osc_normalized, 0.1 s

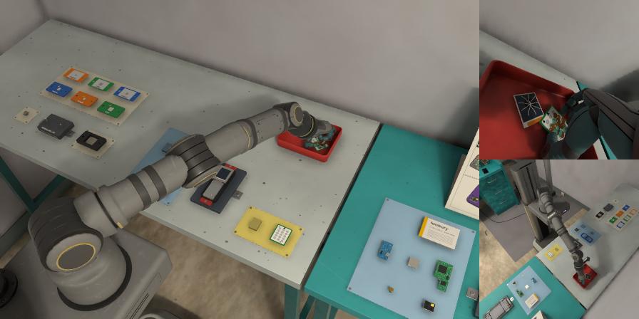R 691 -226 4, 7 1 -100, 80 -60 5, 21, tips 14 16 91, 14 62 92, 5 37 58. Base. Camera -122 -498 962, 53 36 -77, 49 -87 -7

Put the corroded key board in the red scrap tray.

[0.000, 0.000, 0.000, 0.000, 0.000, 0.000, 0.53, 0.000, -0.007, -0.002, -0.003, 0.021, 0.006, 0.000, 0.000, 0.000, 0.000, 0.000, 0.000]
